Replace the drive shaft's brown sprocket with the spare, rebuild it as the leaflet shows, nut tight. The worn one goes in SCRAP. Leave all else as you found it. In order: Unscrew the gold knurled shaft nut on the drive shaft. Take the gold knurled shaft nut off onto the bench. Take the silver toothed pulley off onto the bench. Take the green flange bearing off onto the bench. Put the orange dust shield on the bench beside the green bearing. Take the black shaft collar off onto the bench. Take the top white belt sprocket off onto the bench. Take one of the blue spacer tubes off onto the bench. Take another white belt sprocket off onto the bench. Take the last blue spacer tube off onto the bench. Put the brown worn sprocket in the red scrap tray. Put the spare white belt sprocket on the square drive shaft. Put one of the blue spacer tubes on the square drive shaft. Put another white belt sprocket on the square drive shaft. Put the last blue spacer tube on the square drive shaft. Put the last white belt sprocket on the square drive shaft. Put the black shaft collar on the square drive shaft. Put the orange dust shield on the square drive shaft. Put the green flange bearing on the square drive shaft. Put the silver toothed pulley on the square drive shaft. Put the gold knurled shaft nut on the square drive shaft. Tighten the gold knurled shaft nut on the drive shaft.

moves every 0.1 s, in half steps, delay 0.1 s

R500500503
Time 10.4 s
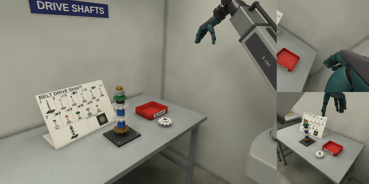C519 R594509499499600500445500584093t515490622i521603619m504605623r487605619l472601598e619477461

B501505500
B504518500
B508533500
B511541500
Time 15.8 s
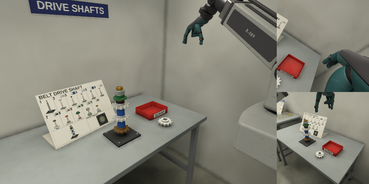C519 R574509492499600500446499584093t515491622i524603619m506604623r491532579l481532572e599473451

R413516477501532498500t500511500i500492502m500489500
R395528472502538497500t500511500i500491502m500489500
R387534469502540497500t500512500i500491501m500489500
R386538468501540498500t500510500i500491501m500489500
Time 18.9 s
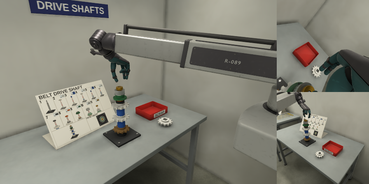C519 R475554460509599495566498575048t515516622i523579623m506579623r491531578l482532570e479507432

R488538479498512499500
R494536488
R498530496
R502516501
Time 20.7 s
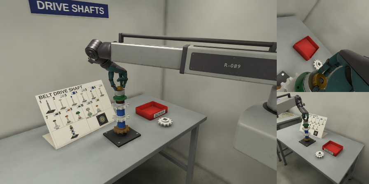C519 R473563456509599493571498570032t515525622i524571623m506572623r491531578l482532570e474515430

Rt503530487i498478495m499480493r500499496l501499496
R502500501500498500500t505541478i497472491m499475489l502499496
R503500500500480500500r500499496l502499496
R503498500500458500500t505541479i495474492m500475489r500499496l502500496
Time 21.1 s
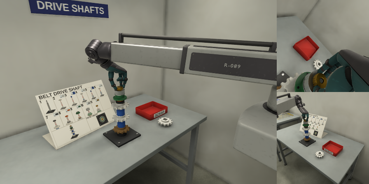C519 R473564457509599493570498572026t516527622i526567623m505569623r492530575l483531566e476516429

R504498498500448500500r500499496l501499496
R501500498500448500500t501540478r500499496l501499496
R500500500500448500500t498540478m500478489r500499496l501499496
R500500500500446500500i495472491m500478490r500499496
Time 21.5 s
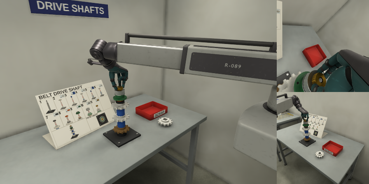C519 R473563456511599496544498590025t522528622i525568623m505567623r492529571l483530562e482516424

R499500502500446500500t494539479r500499496l500500498
R499500502499446502500t493538480r500499496l500501498
R500500500499446502500
R502500501500444500500
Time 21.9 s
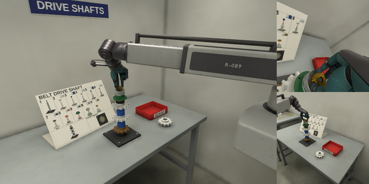C519 R473563456511599501502499600025t519528622i528567623m504568623r492528567l483530558e495516420

R504500501500426500500i492475491m501476488r500500497
R507500500499404502500
R512500501497394500500
R514500505498392499500
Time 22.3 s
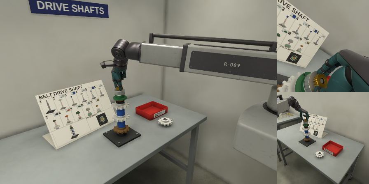C519 R472563455509599507454498589026t513527622i524566623m508570623r492528565l483531557e507516421

R513500506499392502500t506540479i497476492r500501498
R513500509499394502500
R512502511497394500500
R509502511498392499500
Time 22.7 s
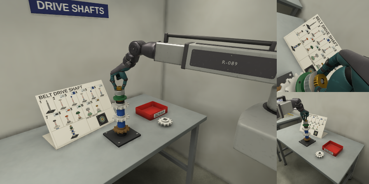C519 R473563455502599512404498529026t513528621i525566623m509571623r492528565l483531557e522516433

R506502512498392499500
R505502513497392500500t507540479m495473488
R504502512496392499500
R501502513497392498500
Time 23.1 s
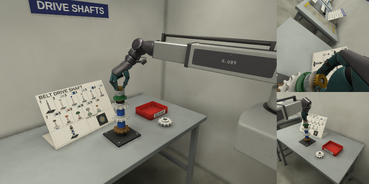C519 R474563455492599510412498452026t513528621i526565623m507571623r492529565l483531557e521516453

R498500513500392497500
R498500513498396499500
R497500510497414498500i496473491
R499500509497438498500
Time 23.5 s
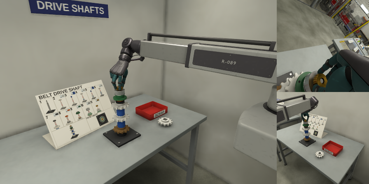C519 R474563456488599503472499404024t518528621i524568623m499566622r492529565l483531557e505515468

R498500506498468499500t499539480m507477488
R498500506498490499500
R499500504500498497500t497538480
Rm497477490
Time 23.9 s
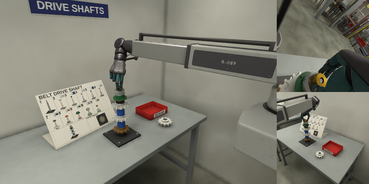C519 R474563457487599498500498400027t518527622i522569623m508570623r492529565l483531557e496515471

hold
Rt500532486i498479494m498482493
Rt501511497i500493499m502493498r500500499
Rt502499500i500501500m503500500r500500501l500500501
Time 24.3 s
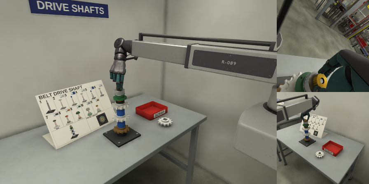C519 R474563457488599498501498400027t514527622i523568623m506570623r492529565l483531557e496515471

R499500504500502500500t501499500m501500500r499500500l499500500
Rt500499500i499501500m501500500r500500499l500500499
R502500504498502499500t499499500i499500500m501500500r500500499l501500500
R502500504498502499500t500497499i499501499m501502499l501500500
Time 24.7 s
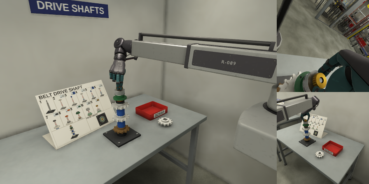C519 R474563457488599499500499400032t516525622i524571624m508572624r492528565l483531557e496515471

Rt499493499i499504499m500506499r500500503l500500502
R503500502500506500500t499494500i500505499m499508499r500499505l500500509
R502500501500520500500t499497500m498505499r499502508l500500507
R502498501500540500500i501501500m498500500r499501506l499501509
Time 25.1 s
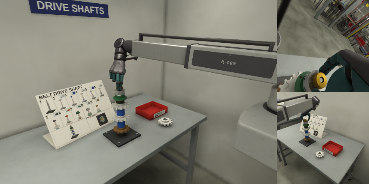C519 R474563457488599498498498400042t516519621i523575623m509578623r492528567l483531559e497515471

R503498500500570500500t500501500i501499500m498497500r499501504
R504500498500594500500m499496500r500501503l500501506
R502500497502604501500i500499500r500501503
R502498497502608501500t500501500m500498500
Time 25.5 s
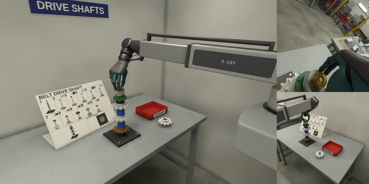C519 R474563457490599504452498412042t515519622i524576623m506577623r492530575l482531567e509515466

R502498497500608503500r500501502l500501502
R501498498500608503500
R498498499503608502500
R498498499504606501500
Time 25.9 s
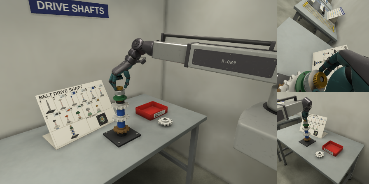C519 R474563456496600509404499472040t515520622i524575623m506575623r492531578l482532570e522516449

R498498499503606502500
R497498500503608502500
R496498502503608500500
R496498502503608500500
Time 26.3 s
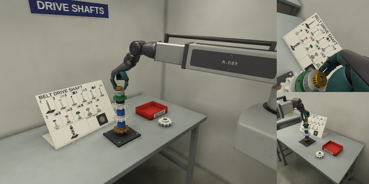C519 R474564456504599509413499549040t515520622i524575623m506575623r492531578l482532570e520516430

R496496502503608500500
R496498502503608500500
R497498505504608498500
R497498505502608497500
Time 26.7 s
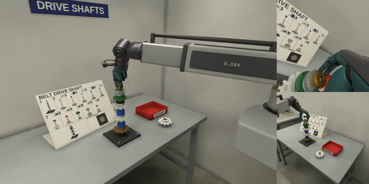C519 R473563456509600503473499596040t515520622i524575623m506575623r492531578l482532570e503516420

R497498505501608498500
R498498506500604497500
R499498504500584497500
R499498504500560497500
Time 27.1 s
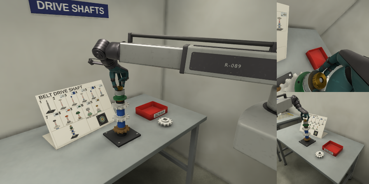C519 R473563456509599496549499587040t515520622i524575623m506575623r492531578l482532570e482515425

R500498503500534497500
hold
hold
Rt500501500m500499500
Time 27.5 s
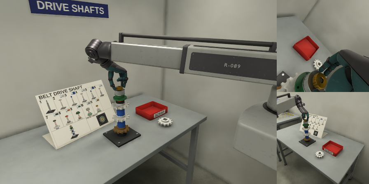C519 R473563456509599493572498570040t515520622i524575623m506575623r492531578l482532570e475515430

Rt500504500i500497500m500496500
Rm500496500
Rt500504500i500497500m500496500
Rt500504500i500497500m500501500
Ri500497500m500501500
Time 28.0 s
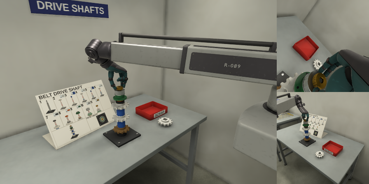C519 R473563456509599493572498570034t515523622i524573623m506572623r492531578l482532570e475515430

Rt500504500i500497500
Rt499500500i500501500m500499500
Rt500506498i500498500m500496499r500500498l501500499
Rt501512496i499495499m500493498r500499496l501499496
R502500501500496500500t501516495i499493499m500492498l502499496
R502500501500478500500t501514496r500499496l502499496
R503500500500456500500t501514496i499493499m499492498r500499496l501499496
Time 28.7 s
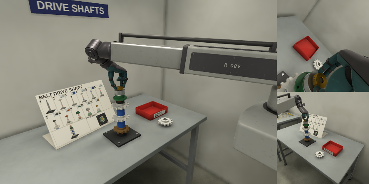C519 R473563456509599493571498571029t516527621i524570623m507572623r492531576l483532567e475515430

R503500500499428502500r500499496l501499496
R503500500497406500500t500517495i499492499m500491498r500499496l501499496
R504500498500394500500t500519494i499491498m500491497r500499496l501500496
R504502498502392501500t500521493i499490498m500490497r500499496
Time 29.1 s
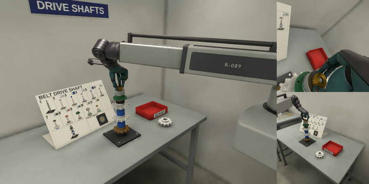C519 R473563456512599497529499596029t517527621i523570623m506571623r492529572l484530562e486515422

R506502499499392502500r500499496l500500498
R506500499499392502500r500499496l500500498
R507502500499392502500r500500496
R506502502499392502500
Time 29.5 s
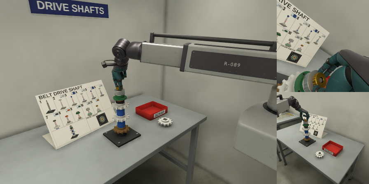C519 R473563456510599506452499588028t517528621i523570623m506571623r492528568l484530558e508515421

R506502502499392502500
R507502505498392503500t499519493i499489498m500489496r500500497l500501500
R505502506496394502500
R505502506497394500500
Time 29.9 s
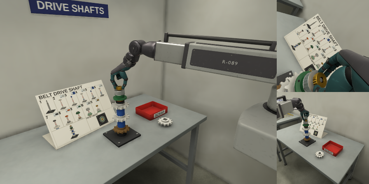C519 R474563456502599512404499528028t516528621i523571623m506571623r492528566l483531557e522515434

R504502505497392500500
R503502507497392500500
R503502507496392499500
R501502508496392499500
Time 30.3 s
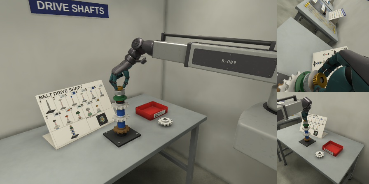C519 R474563456493599510412499452028t515528621i523570623m506571622r492528564l483531557e520515453

R500502507496390499500
R500500507498396499500
R500500507498416499500
R499500504497438498500
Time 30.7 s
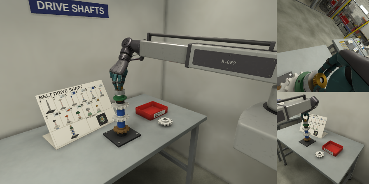C519 R474563457488599502472499404028t515528621i523570623m506571622r492528564l483531557e504515469

R499500504498466499500
R500500503498488499500
hold
hold
